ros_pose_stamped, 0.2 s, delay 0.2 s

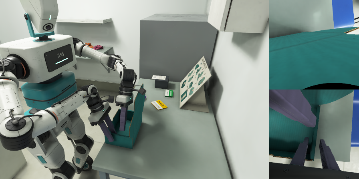R 460 -130 60, 37 0 -93, -1 -100 0, 32. L 508 -112 108, 0 -38 -93, 0 -93 38, 0. Base. Camera 728 -693 650, -23 85 -47, 97 26 0
right_pose: {position: {x: 0.4598, y: -0.1298, z: 0.0595}, orientation: {x: -0.982, y: 0.004, z: -0.190, w: 0.001}}
right_gripper: {position: 0.0318}
left_pose: {position: {x: 0.5080, y: -0.1116, z: 0.1081}, orientation: {x: 0.981, y: -0.001, z: -0.001, w: 0.193}}
left_gripper: {position: 0.0000}
base: {forward: 0.0000, left: 0.0000, turn_left: 0.000}

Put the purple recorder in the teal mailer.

right_pose: {position: {x: 0.4588, y: -0.1300, z: 0.0635}, orientation: {x: -0.982, y: 0.003, z: -0.191, w: -0.002}}
left_pose: {position: {x: 0.5068, y: -0.1078, z: 0.1141}, orientation: {x: 0.981, y: -0.001, z: -0.001, w: 0.192}}
base: {forward: 0.0000, left: 0.0002, turn_left: 0.000}
